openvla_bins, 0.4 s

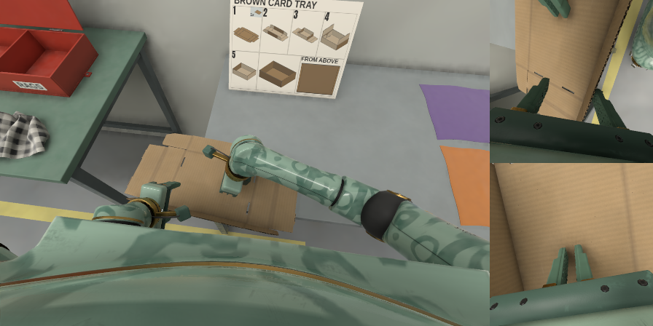R -60 65 644, -33 39 86, 19 -87 46, 13. L -193 97 563, 11 -5 99, -19 98 7, 71. Base. Head 7 63. Camera 1400, 0 -46 -89

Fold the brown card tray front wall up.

128 128 128 128 128 128 30 132 111 132 128 128 128 162 128 128 128 128 128
